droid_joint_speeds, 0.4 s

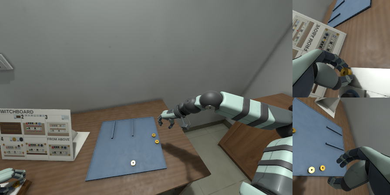R joints 136 65 58 122 52 -14 -72, 447 -215 970, -1 0 -100, 70 71 0, 35, tips 13 15 104, 20 63 105, 5 63 105, -9 34 56. L joints 129 87 47 76 63 -34 -141, 409 505 844, 0 0 -100, -67 74 0, 16, tips 14 -25 104, 21 -53 106, 5 -56 105, -9 -34 50. Torso joints 661. Base. Camera 139 -22 1410, 78 -21 -59, -26 -97 0

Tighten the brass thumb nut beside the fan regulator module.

[0.00, 0.00, 0.00, 0.00, 0.00, 0.00, 0.00, 0.56, 0.000, 0.000, 0.000, 0.000, 0.000, 0.000, 0.000, 0.000, 0.000, 0.000, 0.000, 0.000, -0.01, -0.03, -0.01, -0.02, 0.01, -0.04, -0.04, 0.76, 0.000, 0.021, 0.005, 0.003, -0.015, 0.001, 0.001, -0.010, 0.003, 0.000, 0.000, 0.004, 0.000, 0.000, 0.000, 0.000]
